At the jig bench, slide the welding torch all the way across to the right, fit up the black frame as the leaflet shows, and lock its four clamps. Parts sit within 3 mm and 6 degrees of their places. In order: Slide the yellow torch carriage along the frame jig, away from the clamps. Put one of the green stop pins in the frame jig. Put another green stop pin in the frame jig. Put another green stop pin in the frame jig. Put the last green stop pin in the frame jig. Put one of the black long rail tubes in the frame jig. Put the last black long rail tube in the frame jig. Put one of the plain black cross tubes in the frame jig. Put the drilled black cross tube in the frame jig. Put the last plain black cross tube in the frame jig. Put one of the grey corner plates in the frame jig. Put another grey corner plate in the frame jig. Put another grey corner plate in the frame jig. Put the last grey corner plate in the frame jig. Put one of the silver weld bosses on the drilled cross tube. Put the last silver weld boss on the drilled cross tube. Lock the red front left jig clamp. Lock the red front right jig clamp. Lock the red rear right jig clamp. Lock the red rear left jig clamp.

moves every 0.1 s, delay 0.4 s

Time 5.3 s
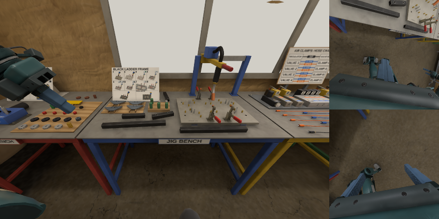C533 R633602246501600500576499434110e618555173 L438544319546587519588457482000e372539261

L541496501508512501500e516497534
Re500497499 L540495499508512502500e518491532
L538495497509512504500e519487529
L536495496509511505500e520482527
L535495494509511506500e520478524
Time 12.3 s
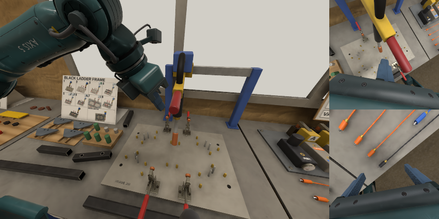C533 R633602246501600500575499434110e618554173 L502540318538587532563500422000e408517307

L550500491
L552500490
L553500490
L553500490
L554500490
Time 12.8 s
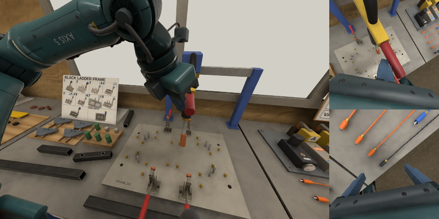C533 R634602246501600500575499434110e618554173 L515540316538587532563500423000e423512312

L554499490
L554499491e549492491
L554499491
L550499492
L545499493
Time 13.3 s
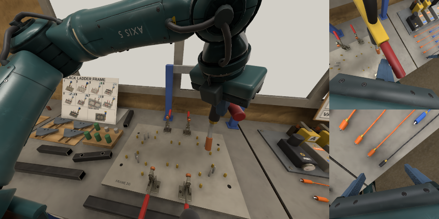C533 R634602246501600500575499434110e618554173 L542540311538587532563501423000e448506314

L535499495
L525499497
L518499498
L515499499
L511499499
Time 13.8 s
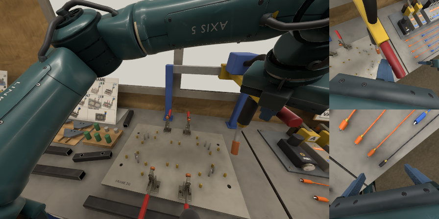C533 R634602246501600500576499434110e618554173 L566540306538587531563501423000e472504308

hold
hold
L502499501
hold
hold
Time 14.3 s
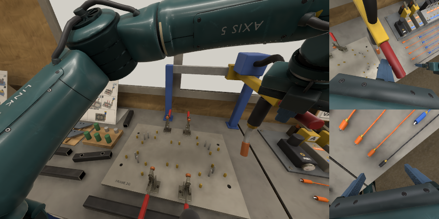C533 R633602246501600500576499434110e618554173 L572540305538587532563500423000e479504305

L487501509500497499510
L471504517500494500508
L456509523499491501500
L451512525499490501503
L450515526499490501500
L450518527499490501505
L451520528499490501500
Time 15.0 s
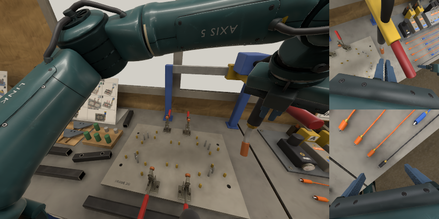C533 R633602246501600500575500434110e618554173 L565541309536587534567500426006e474504307

L452522528499490501503e458509507
L454524527499490501500
L454525526499490501503
L453525525499490501500
L452524523499490501503
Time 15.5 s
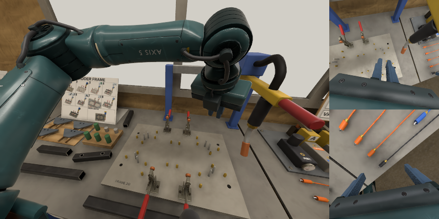C533 R633602246501600500576500434110e618554173 L539550323529588538580500439015e451508314

L450524520499490501500
L449524517499490501503
L448523514499490501500e458514488
L448522512499490501503e458512484
L447521510500490501500
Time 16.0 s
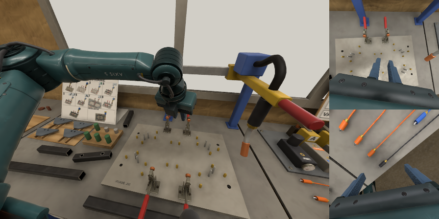C533 R633602246501600500575500434110e618554173 L517562335522588541588499453021e430516316

L446521509499490501503
L446521509499490500500
L447521510499490500503
L447521509499490501500
L446521509499490501504
